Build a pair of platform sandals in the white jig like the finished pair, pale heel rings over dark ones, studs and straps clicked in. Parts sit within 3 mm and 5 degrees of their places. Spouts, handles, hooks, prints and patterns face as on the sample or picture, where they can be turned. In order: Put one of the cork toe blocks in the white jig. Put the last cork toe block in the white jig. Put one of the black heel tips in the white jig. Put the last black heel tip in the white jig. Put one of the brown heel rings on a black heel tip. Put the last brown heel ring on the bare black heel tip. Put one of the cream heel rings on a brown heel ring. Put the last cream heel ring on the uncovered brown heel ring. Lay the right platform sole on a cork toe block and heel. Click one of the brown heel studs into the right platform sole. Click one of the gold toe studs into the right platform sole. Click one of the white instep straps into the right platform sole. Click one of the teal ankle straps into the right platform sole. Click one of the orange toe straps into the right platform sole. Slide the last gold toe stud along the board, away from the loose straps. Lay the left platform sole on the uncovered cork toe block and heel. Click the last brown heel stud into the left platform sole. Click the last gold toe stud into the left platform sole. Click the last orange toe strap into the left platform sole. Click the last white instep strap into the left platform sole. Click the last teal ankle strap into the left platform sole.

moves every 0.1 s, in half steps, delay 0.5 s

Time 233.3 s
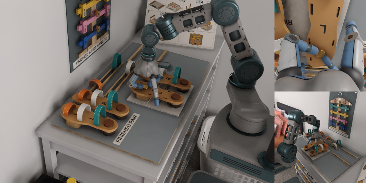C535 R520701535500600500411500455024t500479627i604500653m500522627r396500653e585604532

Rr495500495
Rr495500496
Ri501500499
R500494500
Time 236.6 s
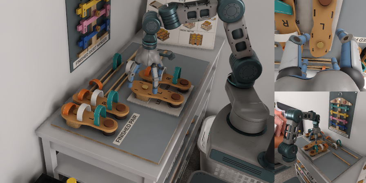C535 R520688535500600500411500455097t500454663i571500663m500570664r418500661e589601531

Ri494500499m500489498r505500500
Ri494500498m500491497r505500499
R498492500i495500498m500493497r505500499
R492478500i495500498m500494497r505500499
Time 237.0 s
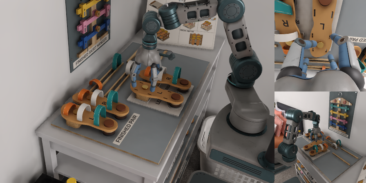C535 R520688535500600500411500455060t500473658i555500665m500552665r424500661e589601531

R472474506502496500500i495500498m500494497r506500499
R443480513504490500500i495500498m500494497r506500499e454518499
R419494517506482500500i495500498r506500499e426528496
R405508520508476500500i495500498r506500499e411536493
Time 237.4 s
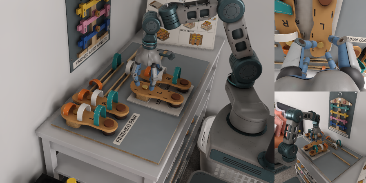C535 R520688535500600500411500455044t500474657i547500663m500537663r430500661e589601531

R399516520510470499500i495500497r506500498
R399520520512468501500
R399520520512468501500
R399520522512470501500r501500500
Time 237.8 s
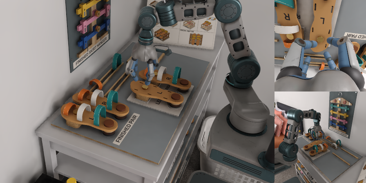C535 R514683537500600501412501452037t500474657i541500661m500529659r436500659e584602531

R403524520510472501500
R415530517510478501500
R439534514508486502500
R466534508
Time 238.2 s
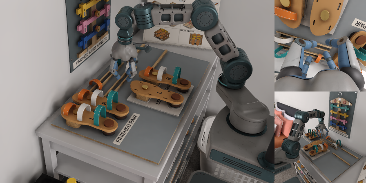C535 R493686541500600507424505436034t500474657i535500658m500527658r443500658e564610529

R486524505502498502500
hold
hold
R500500500
